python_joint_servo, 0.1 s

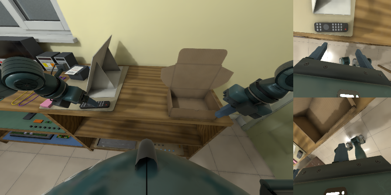R joints 94 88 -87 133 100 -78 74, 336 -287 942, 15 27 -95, -48 -82 -31, 0. L joints 69 76 -60 136 77 -83 47, 392 267 947, 39 -9 -92, -19 -98 1, 90. Torso joints 331. Base. Head 0 45. Camera 110 0 1262, 71 0 -71, 0 -100 0
right.servo_j([1.647, 1.544, -1.515, 2.318, 1.749, -1.360, 1.299])
right.gripper.move(0.000)
left.servo_j([1.209, 1.329, -1.053, 2.365, 1.336, -1.455, 0.826])
left.gripper.move(0.090)
torso.move(0.331)
base.move(0.000, 0.000, 0.000)
head.move(0.001, 0.786)

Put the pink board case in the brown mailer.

right.servo_j([1.647, 1.548, -1.515, 2.319, 1.749, -1.359, 1.296])
left.servo_j([1.210, 1.328, -1.053, 2.367, 1.335, -1.457, 0.829])
base.move(0.017, 0.031, 0.021)
